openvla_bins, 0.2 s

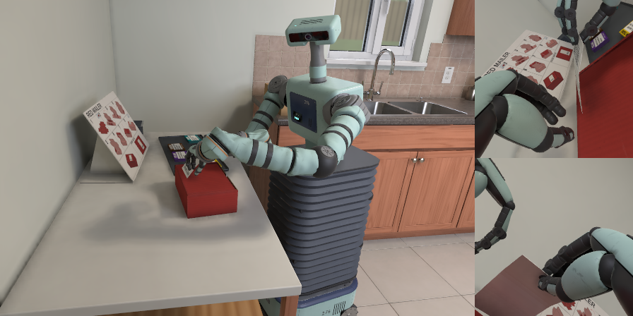R -106 -30 1135, -83 56 -7, -47 -75 -47, 0, tips 13 36 103, 18 44 105, 4 46 104. L -133 35 1044, -25 76 60, 55 62 -56, 14, tips 12 -26 105, 17 -52 106, 4 -52 105. Base. Camera 1359, 5 -93 -36

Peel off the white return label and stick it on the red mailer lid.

128 128 129 128 128 128 0 128 128 128 128 128 128 128 128 128 127 128 128 128 128 128 44 128 128 128 128 128 128 128 128 128 128 128 128
